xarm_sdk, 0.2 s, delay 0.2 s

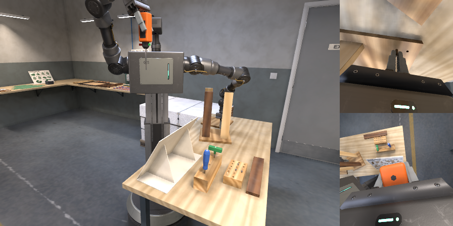R 541 -38 733, 20 38 -90, 88 -47 0, 42. L -70 543 47, 23 -9 -97, 37 93 0, 6. Base. Camera 1366 -4 636, -95 7 -30, 7 100 1
right.set_servo_cartesian([540.8, -37.8, 732.9, -180.0, -25.5, 61.7])
right.set_gripper_position(323)
left.set_servo_cartesian([-69.5, 542.7, 46.5, -179.9, 14.4, 158.1])
left.set_gripper_position(47)
base.move(0.0, 0.0, 0.0)

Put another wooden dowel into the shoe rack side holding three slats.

right.set_servo_cartesian([539.9, -37.4, 734.1, -180.0, -25.5, 61.7])
right.set_gripper_position(246)
left.set_servo_cartesian([-69.9, 541.8, 39.5, -179.8, 14.5, 158.2])
left.set_gripper_position(0)
